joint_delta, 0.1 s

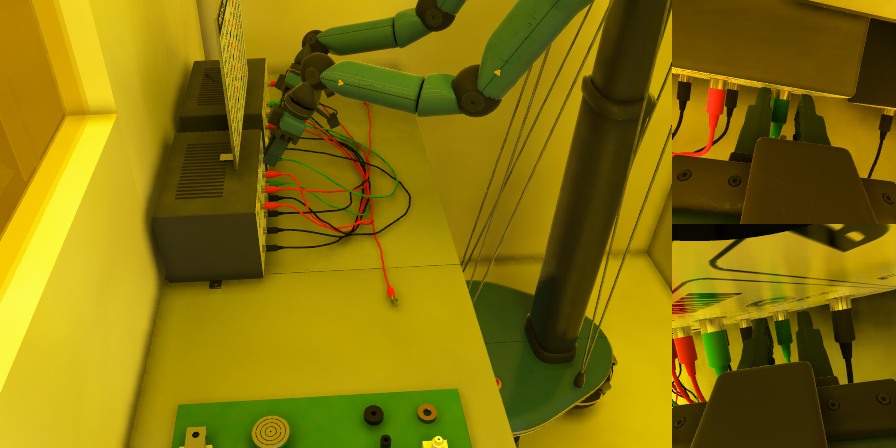R joints 17 21 55 48 -61 -24, 638 -232 56, 50 53 -69, 0 -79 -61, 24. L joints -22 21 74 -12 -68 24, 641 32 122, 50 0 -87, 0 -100 0, 24. Torso joints 832. Base. Camera 550 1251 895, -3 -78 -62, -100 5 -2

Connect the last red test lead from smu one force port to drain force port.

R501498505499497501500 L500498504500498499500 B500500500
